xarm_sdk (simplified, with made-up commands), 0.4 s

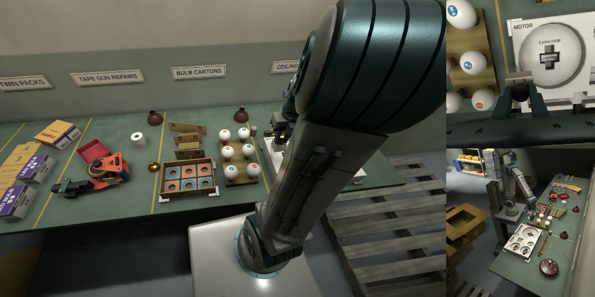R 367 -175 178, 1 1 -100, -11 -99 -1, 25. Base. Camera -3 134 668, 60 -13 -79, -22 -98 0
arm.set_servo_cartesian([366.9, -174.7, 178.2, -179.2, -0.3, -6.6])
arm.set_gripper_position(197)
base.move(0.0, 0.0, 0.0)

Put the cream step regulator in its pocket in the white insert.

arm.set_servo_cartesian([344.5, -278.4, 173.9, -179.6, -0.3, -7.3])
arm.set_gripper_position(176)
